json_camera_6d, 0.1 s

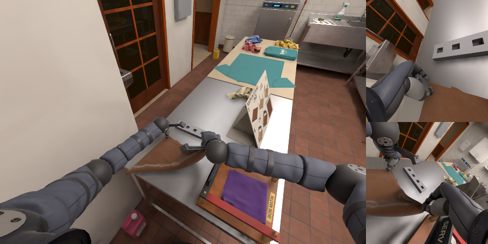R 97 117 673, 1 58 82, 6 -82 58, 0, tips 14 41 125, 17 51 126, 6 45 62, -10 43 56, -22 42 51. L -94 76 888, 0 71 71, 7 70 -71, 11, tips 15 -29 124, 15 -66 125, 6 -43 74, -10 -41 66, -22 -39 60. Base. Head 14 45. Camera 696, 0 -71 -71
{"right": {"position": [0.097, 0.117, 0.673], "rotation": [-0.998, -0.040, 0.042, 0.057, -0.816, 0.575], "gripper": 0.000, "thumb": [0.014, 0.041, 0.125], "index": [0.017, 0.051, 0.126], "middle": [0.006, 0.045, 0.062], "ring": [-0.010, 0.043, 0.056], "little": [-0.022, 0.042, 0.051]}, "left": {"position": [-0.094, 0.076, 0.888], "rotation": [0.997, -0.052, 0.052, 0.074, 0.705, -0.706], "gripper": 0.011, "thumb": [0.015, -0.029, 0.124], "index": [0.015, -0.066, 0.125], "middle": [0.006, -0.043, 0.074], "ring": [-0.010, -0.041, 0.066], "little": [-0.022, -0.039, 0.060]}, "base": [0.000, 0.000, 0.000], "head": [0.244, 0.784]}

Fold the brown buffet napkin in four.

{"right": {"position": [0.097, 0.117, 0.673], "rotation": [-0.998, -0.040, 0.042, 0.057, -0.816, 0.576], "gripper": 0.000, "thumb": [0.016, 0.055, 0.120], "index": [0.019, 0.038, 0.121], "middle": [0.006, 0.045, 0.063], "ring": [-0.011, 0.044, 0.055], "little": [-0.021, 0.041, 0.051]}, "left": {"position": [-0.094, 0.077, 0.889], "rotation": [0.997, -0.050, 0.051, 0.071, 0.704, -0.707], "gripper": 0.005, "thumb": [0.015, -0.033, 0.124], "index": [0.015, -0.061, 0.125], "middle": [0.006, -0.043, 0.074], "ring": [-0.010, -0.041, 0.066], "little": [-0.021, -0.039, 0.059]}, "base": [0.000, 0.000, -0.001], "head": [0.243, 0.784]}
